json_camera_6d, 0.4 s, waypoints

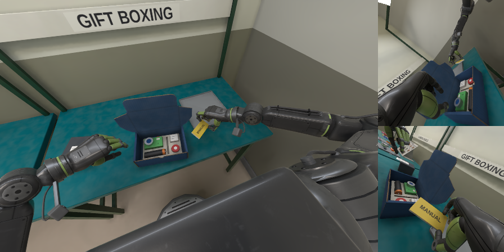R 71 -6 606, -38 47 80, -80 -60 -2, 24, tips 16 20 107, 16 74 107, 6 45 63, -10 42 56, -22 42 51. L -243 86 451, 27 9 96, -69 71 13, 13, tips 15 -27 124, 15 -66 126, 6 -44 74, -10 -40 66, -21 -39 60. Base. Head -20 53. Camera 585, 0 -59 -80
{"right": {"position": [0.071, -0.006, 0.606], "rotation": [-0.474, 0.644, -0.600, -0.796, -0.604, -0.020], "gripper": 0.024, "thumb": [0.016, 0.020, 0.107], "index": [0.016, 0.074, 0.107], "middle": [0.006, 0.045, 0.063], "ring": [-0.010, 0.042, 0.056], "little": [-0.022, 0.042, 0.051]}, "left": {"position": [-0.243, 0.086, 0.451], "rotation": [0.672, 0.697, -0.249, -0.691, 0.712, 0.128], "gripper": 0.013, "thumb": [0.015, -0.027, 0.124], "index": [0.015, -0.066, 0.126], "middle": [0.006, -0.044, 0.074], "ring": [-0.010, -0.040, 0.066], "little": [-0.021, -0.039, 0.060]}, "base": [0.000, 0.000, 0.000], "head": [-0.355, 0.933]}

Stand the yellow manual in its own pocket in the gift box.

{"right": {"position": [0.014, 0.031, 0.558], "rotation": [-0.140, 0.765, -0.629, -0.852, -0.417, -0.318], "gripper": 0.009, "thumb": [0.017, 0.027, 0.105], "index": [0.017, 0.067, 0.105], "middle": [0.006, 0.045, 0.063], "ring": [-0.011, 0.042, 0.056], "little": [-0.022, 0.042, 0.051]}, "left": {"position": [-0.134, 0.078, 0.463], "rotation": [0.493, 0.793, -0.359, -0.656, 0.610, 0.446], "gripper": 0.013, "thumb": [0.015, -0.027, 0.125], "index": [0.015, -0.067, 0.126], "middle": [0.006, -0.044, 0.075], "ring": [-0.010, -0.040, 0.067], "little": [-0.021, -0.039, 0.060]}, "base": [0.000, 0.000, 0.000], "head": [-0.354, 0.932]}
